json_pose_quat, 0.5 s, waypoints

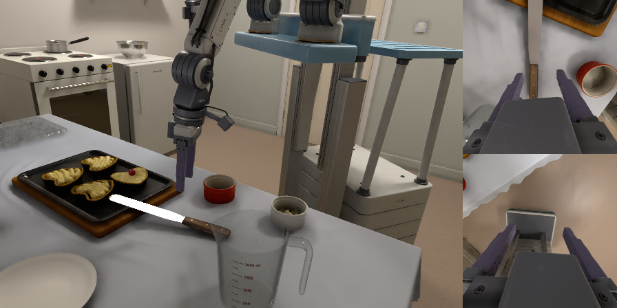R 580 -70 347, 0 0 -100, 0 -100 0, 80. L 737 401 121, 7 -5 -100, -52 -86 1, 56. Camera 892 1051 471, -35 -85 -39, -93 36 4
{"right": {"position": [0.580, -0.070, 0.347], "rotation": [0.000, -1.000, 0.000, 0.000], "gripper": 0.080}, "left": {"position": [0.737, 0.401, 0.121], "rotation": [0.014, 0.963, -0.267, 0.039], "gripper": 0.056}}

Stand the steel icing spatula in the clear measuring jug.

{"left": {"position": [0.721, 0.432, 0.075], "rotation": [0.018, 0.943, -0.329, 0.046]}}
